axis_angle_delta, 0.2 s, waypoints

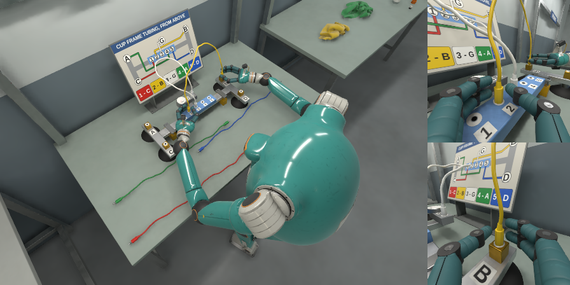R 578 -394 110, 92 39 -4, 39 -92 7, 20, tips 0 -19 145, 12 18 147, -12 18 147. L 574 -86 110, 51 -86 -3, -86 -51 -4, 20, tips 0 19 145, 12 -18 147, -12 -18 146. Base. Camera 23 478 1040, 30 -43 -85, -81 -58 1

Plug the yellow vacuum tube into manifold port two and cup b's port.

right position: -0.1 0.0 -0.4; rotation: -0.30 0.94 0.13 1.2; gripper: 2.5; thumb: 0.0 -0.3 0.0; index: 0.0 0.3 0.1; middle: 0.0 0.3 0.0
left position: -0.1 0.0 -0.3; rotation: 0.07 1.00 -0.03 0.2; gripper: 2.5; thumb: 0.0 0.3 0.1; index: 0.0 -0.2 0.0; middle: 0.0 -0.3 0.1
base: 0.0 0.0 0.0
